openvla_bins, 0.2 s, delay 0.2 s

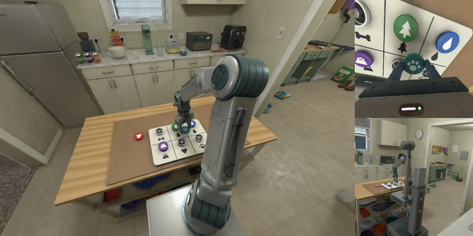R 49 71 741, 10 81 58, 78 -43 45, 58. Base. Camera 651, 0 -73 -69

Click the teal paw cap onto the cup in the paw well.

143 133 127 126 128 126 113 128 128 128
